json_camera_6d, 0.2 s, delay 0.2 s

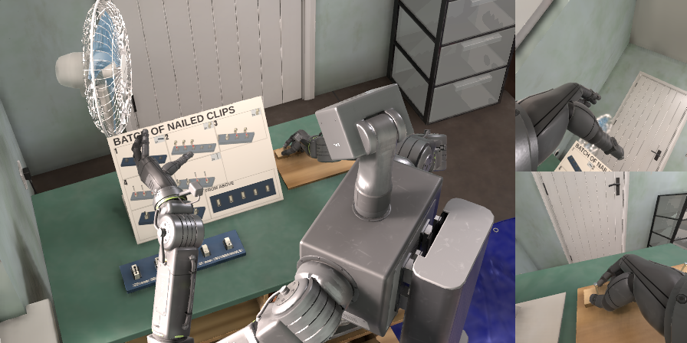R 81 -66 2163, -68 41 61, 18 -71 68, 9, tips 13 24 104, 13 54 105, 6 37 62, -8 34 55, -18 33 50. L -182 -53 1482, 25 -67 70, 91 42 7, 81, tips 13 10 103, 18 -89 104, 3 -89 105, -11 -90 102, -24 -88 86. Base. Camera 1550, -4 -69 -72
{"right": {"position": [0.081, -0.066, 2.163], "rotation": [-0.709, -0.569, -0.416, 0.175, -0.714, 0.678], "gripper": 0.009, "thumb": [0.013, 0.024, 0.104], "index": [0.013, 0.054, 0.105], "middle": [0.006, 0.037, 0.062], "ring": [-0.008, 0.034, 0.055], "little": [-0.018, 0.033, 0.050]}, "left": {"position": [-0.182, -0.053, 1.482], "rotation": [0.340, -0.614, -0.712, 0.906, 0.416, 0.074], "gripper": 0.081, "thumb": [0.013, 0.010, 0.103], "index": [0.018, -0.089, 0.104], "middle": [0.003, -0.089, 0.105], "ring": [-0.011, -0.090, 0.102], "little": [-0.024, -0.088, 0.086]}, "base": [0.000, 0.000, 0.000]}

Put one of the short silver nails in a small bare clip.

{"right": {"position": [0.081, -0.066, 2.163], "rotation": [-0.709, -0.569, -0.416, 0.175, -0.714, 0.678], "gripper": 0.000, "thumb": [0.013, 0.033, 0.105], "index": [0.013, 0.046, 0.105], "middle": [0.005, 0.037, 0.062], "ring": [-0.008, 0.034, 0.055], "little": [-0.018, 0.033, 0.050]}, "left": {"position": [-0.182, -0.053, 1.482], "rotation": [0.340, -0.613, -0.713, 0.906, 0.416, 0.075], "gripper": 0.081, "thumb": [0.013, 0.010, 0.103], "index": [0.018, -0.089, 0.104], "middle": [0.003, -0.089, 0.105], "ring": [-0.011, -0.090, 0.102], "little": [-0.024, -0.088, 0.086]}, "base": [0.000, 0.000, 0.000]}
